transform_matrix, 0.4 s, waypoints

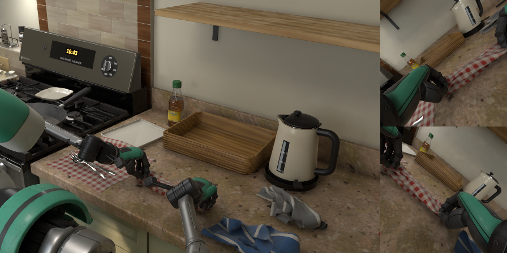R 530 -263 941, 31 12 -94, 93 16 33, 0, tips 17 46 121, 22 58 125, 4 54 124, -12 52 122, -28 54 109. L 545 -48 951, 32 -11 -94, -93 17 -33, 0, tips 16 -47 121, 23 -57 125, 4 -53 124, -12 -51 122, -27 -53 109. Base. Camera -308 -752 1638, 77 48 -42, 54 -84 4
right matrix: -0.187 0.930 0.315 0.530 0.980 0.158 0.118 -0.263 0.060 0.331 -0.942 0.941; gripper: 0.000; thumb: 0.017 0.046 0.121; index: 0.022 0.058 0.125; middle: 0.004 0.054 0.124; ring: -0.012 0.052 0.122; little: -0.028 0.054 0.109
left matrix: -0.197 -0.928 0.316 0.545 -0.979 0.169 -0.114 -0.048 0.052 -0.332 -0.942 0.951; gripper: 0.000; thumb: 0.016 -0.047 0.121; index: 0.023 -0.057 0.125; middle: 0.004 -0.053 0.124; ring: -0.012 -0.051 0.122; little: -0.027 -0.053 0.109
base: 0.000 0.000 0.000

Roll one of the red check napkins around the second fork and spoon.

right matrix: -0.187 0.935 0.302 0.519 0.981 0.160 0.112 -0.264 0.057 0.317 -0.947 0.936; thumb: 0.019 0.067 0.110; index: 0.020 0.044 0.119; middle: 0.005 0.049 0.121
left matrix: -0.196 -0.933 0.302 0.531 -0.979 0.170 -0.110 -0.049 0.052 -0.317 -0.947 0.944; thumb: 0.019 -0.067 0.110; index: 0.020 -0.040 0.118; middle: 0.004 -0.048 0.121
